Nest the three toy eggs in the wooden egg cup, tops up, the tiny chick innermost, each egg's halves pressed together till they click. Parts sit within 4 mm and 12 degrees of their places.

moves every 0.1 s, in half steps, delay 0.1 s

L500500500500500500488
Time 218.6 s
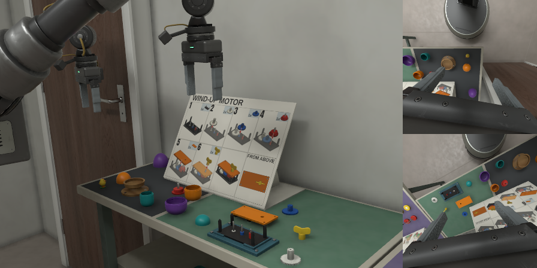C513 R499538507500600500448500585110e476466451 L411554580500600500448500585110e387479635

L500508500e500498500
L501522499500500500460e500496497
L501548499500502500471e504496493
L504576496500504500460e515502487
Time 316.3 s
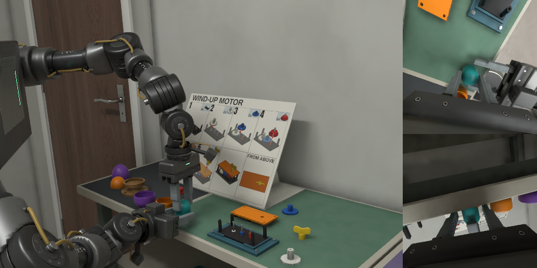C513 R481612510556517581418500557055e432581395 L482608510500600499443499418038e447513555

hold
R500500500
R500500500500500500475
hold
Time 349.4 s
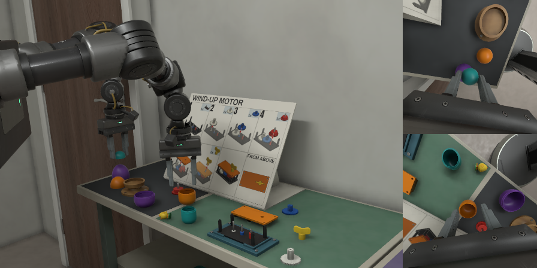C513 R481602534501600494400500494051e465507484 L426596593500600500425500434038e411501646

R486500475483464497500
R486500475482464496496
R486502475483464495500
R487500476484466493495
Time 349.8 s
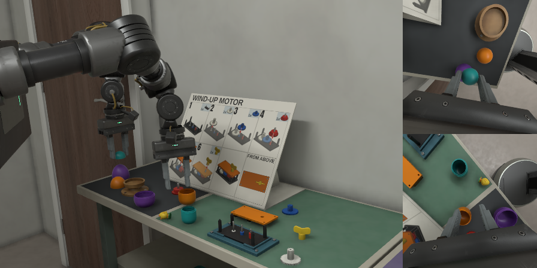C513 R477602529506598483405500470043e462504488 L426596593500600500425500434038e411501646

R487500476484466493500
R486500478484466493496e483482523
R487500476484464490500
R487500479486464489500
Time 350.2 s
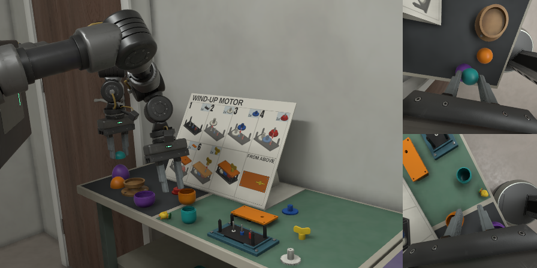C513 R475602525515596475415500448034e460501492 L426596593500600500425500434038e411501646

R488500477486464489500
R490500479489466489500
R488500480489466489500
R488500480489466486500
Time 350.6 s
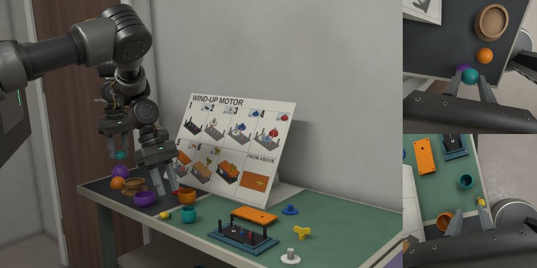C513 R473602520529591472430500428034e457498495 L426596593500600500425500434038e411501646

R488498480489464486500
R487498482490464485500
R487500482491466486500
R489500483494468486500
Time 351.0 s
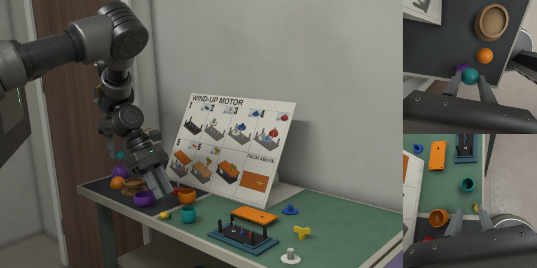C513 R471602517542587473447500415034e455497498 L426596593500600500425500434038e411501646

R490500485494470486500e482496521
R493500487496476490500
R494500494497488494500
hold
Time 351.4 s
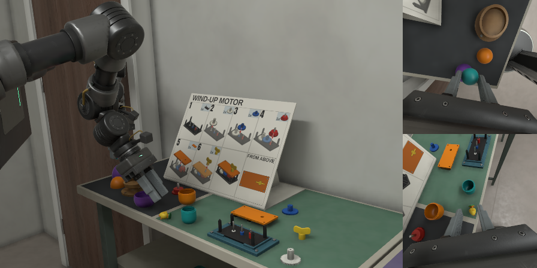C513 R468602514556580481468500405034e452497502 L426596593500600500425500434038e411501646

hold
R501500499
hold
hold
R501508499
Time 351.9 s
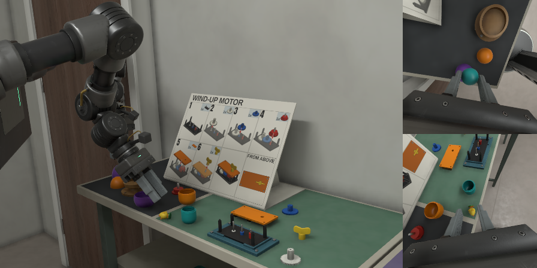C513 R468602513557580482470500405034e451497502 L426596593500600500425500434038e411501646

R504520499
R508536497e516542496
R511546497e524556487
R510544496e520550488
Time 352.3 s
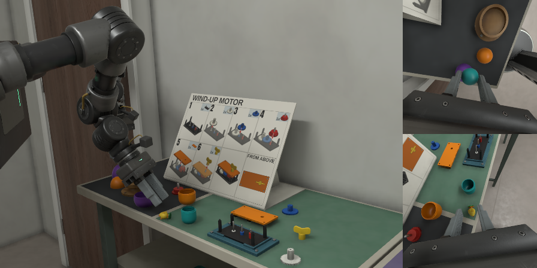C513 R469606513557580482470500405034e453500502 L426596593500600500425500434038e411501646

R506534497e510536496
R501524499
R499518499
hold
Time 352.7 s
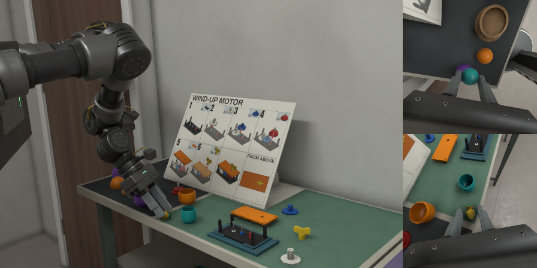C513 R470613513557580481470500405034e455509501 L426596593500600500425500434038e411501646

R500504500
hold
R500500500500500500480
hold
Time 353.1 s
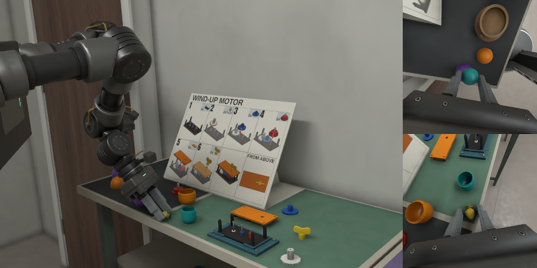C513 R470615513557580482470500405034e455510501 L426596593500600500425500434038e411501646

hold
hold
hold
hold
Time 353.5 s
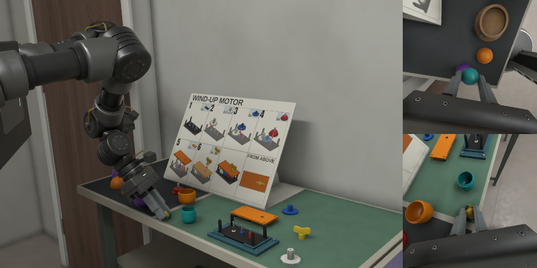C513 R470615513557580481470500405018e455510501 L426596593500600500425500434038e411501646

R499490510
R500480517
R503480520501502504500
R506486517503504508500
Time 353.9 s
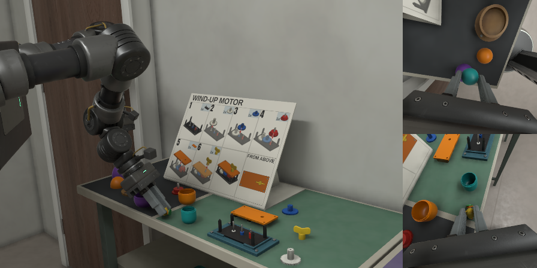C513 R470612515557580482470500405018e455509502 L426596593500600500425500434038e411501646

R504494513507508518500
R500500506512514528500
R497502503514516534500
R494504503514516537500e545502423
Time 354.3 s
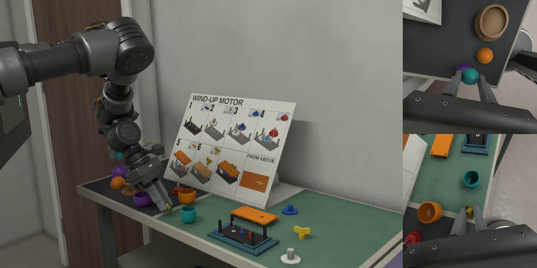C513 R471611517547586482464500407018e458505495 L426596593500600500425500434038e411501646

R494504506517518537500e546518416
R496504504519518535500e540522419
R499502504517518534500
R497500506519516532500
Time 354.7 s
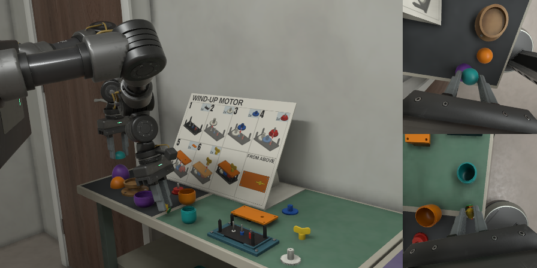C513 R470612518522597488453500412018e467507480 L426596593500600500425500434038e411501646

R496500507520518534500
R496502507522518532500
R497502506523518531500
R497500506523518531500
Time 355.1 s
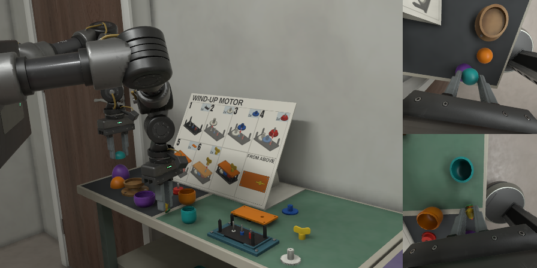C513 R469612519497600502442500419018e471511467 L426596593500600500425500434038e411501646

R499498507524518529500
R497498509524516529500
R497498509526516528500
R500498508527518527500
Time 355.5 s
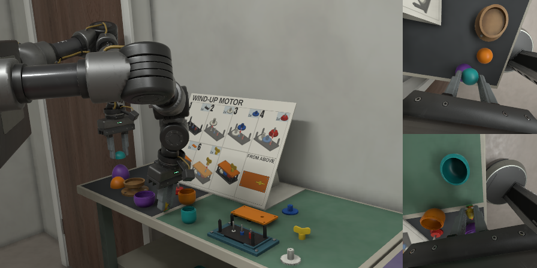C513 R469612521480596517433500425018e474517454 L426596593500600500425500434038e411501646

R500496508527518527500
R501496507529518525500
R501496507530518527500
R501496507530518524500
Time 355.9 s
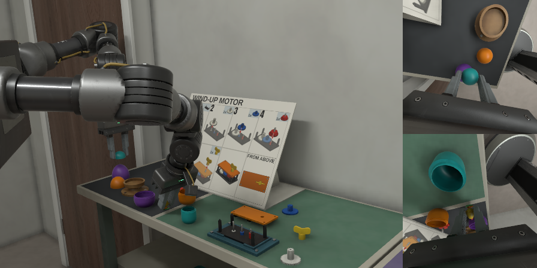C513 R469611523467586538425500434018e474526441 L426596593500600500425500434038e411501646

R501496507527516521500
R501496507524514518500
R501496507520510514500
R501496504517508511500
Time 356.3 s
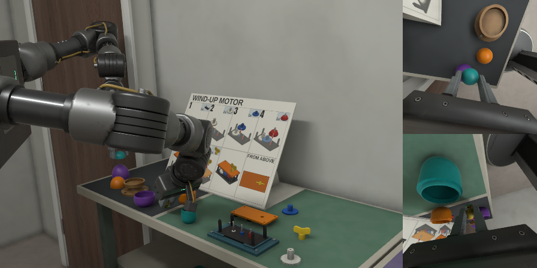C513 R469610524460570559417500444018e472535431 L426596593500600500425500434038e411501646

R501496504511506506500
hold
hold
hold
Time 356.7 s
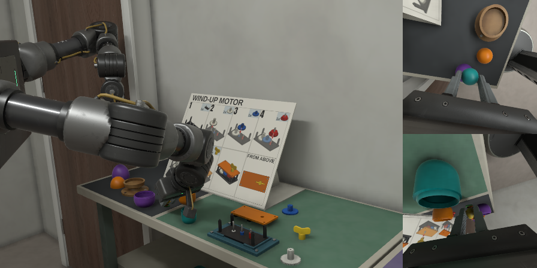C513 R470610525460565564415501447018e470539427 L426596593500600500425500434038e411501646

R493504507
R485506513
R482510516
R485512516
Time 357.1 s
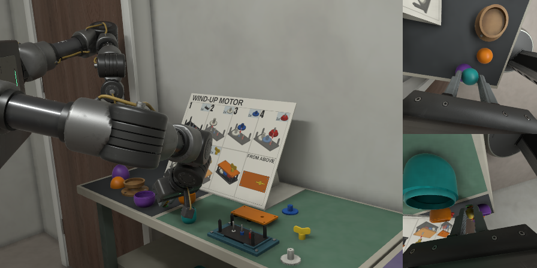C513 R468610526460565564416500446018e470540428 L426596593500600500425500434038e411501646

R490514510e500504508
R496514504500500500518
hold
hold
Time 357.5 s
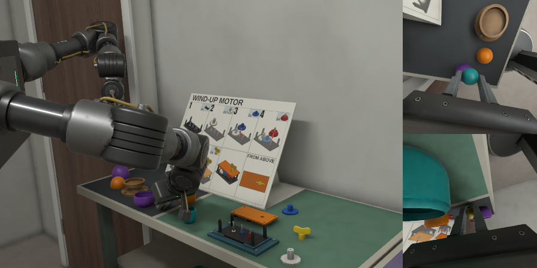C513 R466613528460565564416500446023e470541429 L426596593500600500425500434038e411501646

hold
R500500500497498500500
R500500500491492494500
R499500501481486487500
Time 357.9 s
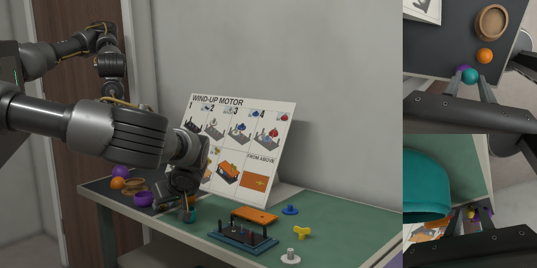C513 R466614528459566563416500446036e470542430 L426596593500600500425500434038e411501646

R499500501476482482500
R497498500474482480500
R499498499476480479500
R500498497476480479500
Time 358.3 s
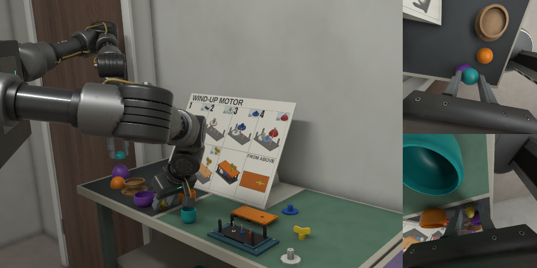C513 R466613528461579547423500436036e473534439 L426596593500600500425500434038e411501646

R501498499477480478500
R500498500477482478500
R500498500479480476500
R500498500479480476500
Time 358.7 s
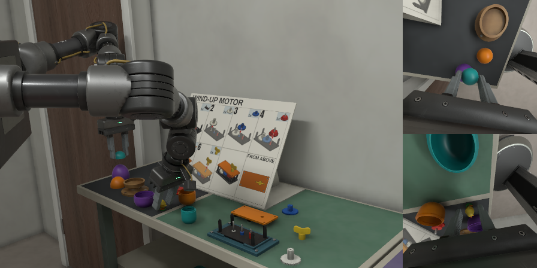C513 R466613528469591529432500426036e474525451 L426596593500600500425500434038e411501646

R500500500480480475500
R500500500480480475500
R500500500481480473500
R500498500483482472500
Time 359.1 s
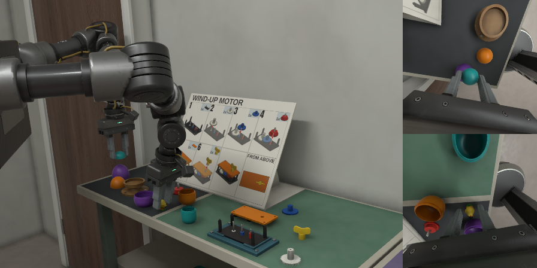C513 R466613528480597514442500418036e472518463 L426596593500600500425500434038e411501646

R500498500484482473500e481468560
R500498500486482475500
R500498500490488485500
hold
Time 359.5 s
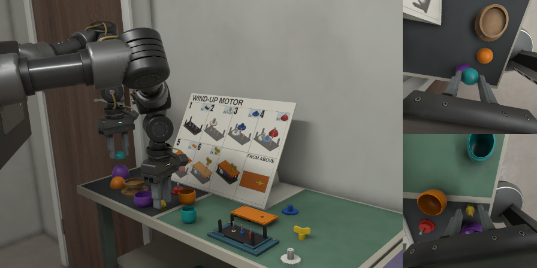C513 R466613528499600501454500411036e469511474 L426596593500600500425500434038e411501646

R501500499
hold
hold
R500500497500500500491
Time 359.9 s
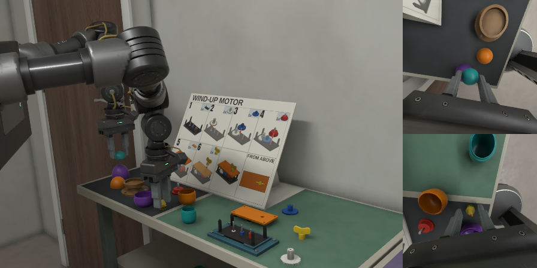C513 R467613528500600500455500411036e468511476 L426596593500600500425500434038e411501646

R501502496500500500479
hold
hold
hold
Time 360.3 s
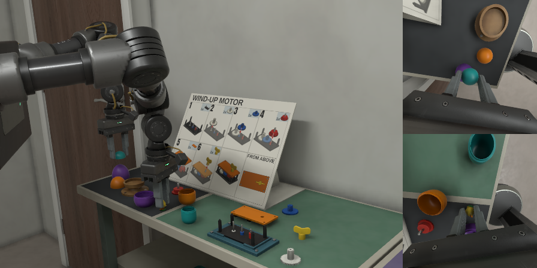C513 R467613527500600500455500411019e469511476 L426596593500600500425500434038e411501646

R500498500
R500486500
R501468499
R506442491
R517426480
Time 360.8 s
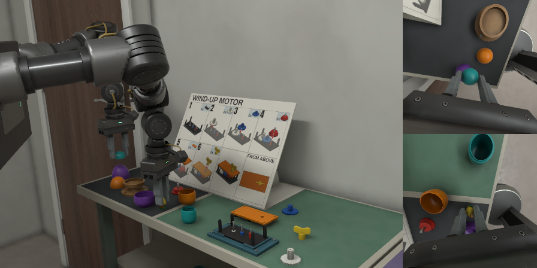C513 R467610527500600500455500411018e469509475 L426596593500600500425500434038e411501646

R542440452
R566468427
R576492414e515486422
R573500420e511490432
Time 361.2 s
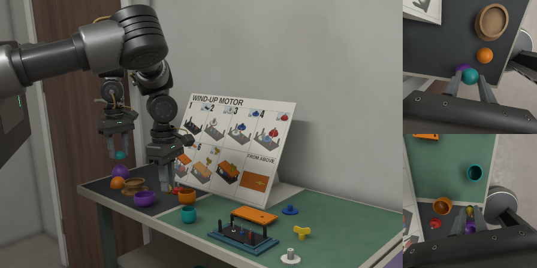C513 R472600521500600500455500411018e470501465 L426596594500600500425500434038e411501646

R552506442e507498453
R529512467e504504476
R511510489e503506491
hold
